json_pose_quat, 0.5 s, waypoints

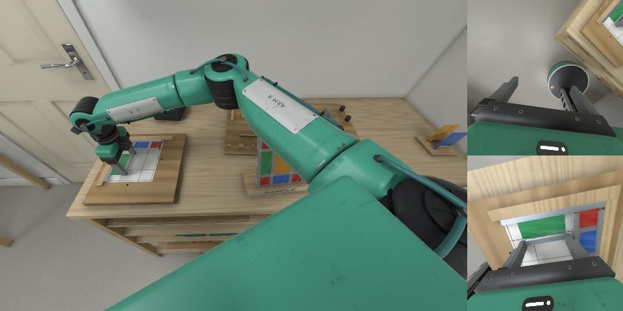R 624 120 37, 0 0 -100, 89 -45 0, 81. L 384 402 274, 0 0 -100, 0 -100 0, 110. Base. Head -28 52. Camera 121 -33 548, 54 -29 -79, -47 -88 0
{"right": {"position": [0.624, 0.120, 0.037], "rotation": [0.002, -0.851, -0.526, -0.001], "gripper": 0.081}, "left": {"position": [0.384, 0.402, 0.274], "rotation": [0.001, 1.000, 0.000, -0.001], "gripper": 0.110}, "base": [0.000, 0.000, 0.000], "head": [-0.489, 0.904]}

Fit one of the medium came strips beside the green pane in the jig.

{"right": {"position": [0.624, 0.120, 0.035], "rotation": [0.001, -0.851, -0.526, -0.001], "gripper": 0.091}, "base": [0.000, 0.000, 0.001]}
